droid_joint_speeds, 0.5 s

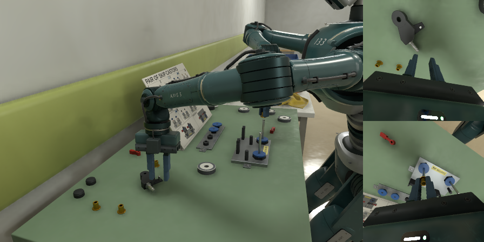R joints 102 18 -98 128 -84 80 69, 267 -20 980, 0 -1 -100, -65 76 -1, 13. L joints 96 55 -111 84 90 -79 -54, 506 378 910, -2 12 -99, -99 -13 0, 30. Torso joints 406. Base. Camera 213 946 1290, 34 -88 -34, -94 -35 -4

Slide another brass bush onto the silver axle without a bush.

[0.00, 0.00, 0.00, 0.00, 0.00, 0.00, 0.00, 1.00, -0.19, -0.25, 0.11, -1.02, 0.11, -0.01, -0.66, 0.73, 0.000, 0.000, 0.000, 0.000]
